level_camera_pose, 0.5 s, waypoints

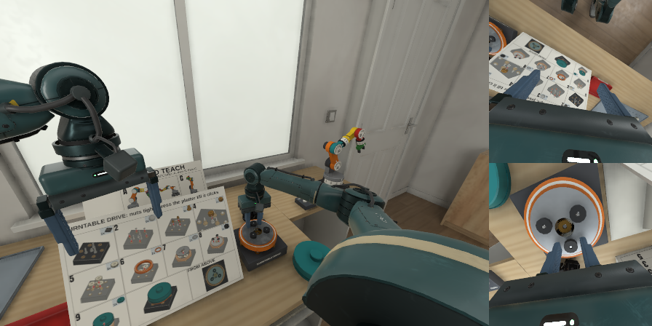R 35 481 531, 0 100 0, -94 0 -35, 36. L -210 218 234, 0 100 0, -74 0 -68, 110. Base. Camera 573, 0 40 91, 100 0 0
R509620383500600500406500465036 L447554308500600500426500432110 B500500500

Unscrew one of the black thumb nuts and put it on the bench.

R509620383500600500408499539020
